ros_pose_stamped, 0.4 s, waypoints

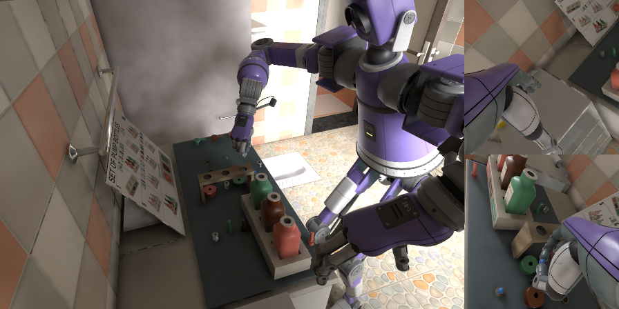R 406 -180 935, 0 -1 -100, 73 69 -1, 1, tips 18 36 106, 19 57 108, 6 45 63, -10 43 56. L 492 393 1124, 0 0 -100, -89 46 0, 96, tips 15 12 123, 21 -106 124, 4 -106 125, -13 -107 122. Base. Camera 744 548 1497, -30 -76 -57, -92 40 -5
right_pose: {position: {x: 0.4059, y: -0.1799, z: 0.9352}, orientation: {x: -0.395, y: -0.919, z: 0.004, w: 0.000}}
right_gripper: {position: 0.0006}
right_thumb: {thumb_x: 0.0176, thumb_y: 0.0358, thumb_z: 0.1061}
right_index: {index_x: 0.0191, index_y: 0.0574, index_z: 0.1083}
right_middle: {middle_x: 0.0065, middle_y: 0.0453, middle_z: 0.0627}
right_ring: {ring_x: -0.0099, ring_y: 0.0426, ring_z: 0.0557}
left_pose: {position: {x: 0.4917, y: 0.3932, z: 1.1237}, orientation: {x: -0.519, y: 0.855, z: 0.002, w: 0.000}}
left_gripper: {position: 0.0960}
left_thumb: {thumb_x: 0.0150, thumb_y: 0.0120, thumb_z: 0.1231}
left_index: {index_x: 0.0211, index_y: -0.1057, index_z: 0.1242}
left_middle: {middle_x: 0.0040, middle_y: -0.1062, middle_z: 0.1253}
left_ring: {ring_x: -0.0125, ring_y: -0.1069, ring_z: 0.1215}
base: {forward: 0.0000, left: 0.0000, turn_left: 0.000}

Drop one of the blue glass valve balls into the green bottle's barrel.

right_pose: {position: {x: 0.4563, y: -0.0877, z: 0.9737}, orientation: {x: -0.613, y: -0.790, z: 0.001, w: 0.000}}
right_gripper: {position: 0.0000}
right_thumb: {thumb_x: 0.0185, thumb_y: 0.0417, thumb_z: 0.1036}
right_index: {index_x: 0.0198, index_y: 0.0517, index_z: 0.1055}
right_middle: {middle_x: 0.0065, middle_y: 0.0454, middle_z: 0.0627}
left_pose: {position: {x: 0.4918, y: 0.3934, z: 1.1235}, orientation: {x: -0.519, y: 0.855, z: 0.002, w: 0.000}}
base: {forward: -0.0002, left: -0.0001, turn_left: 0.000}
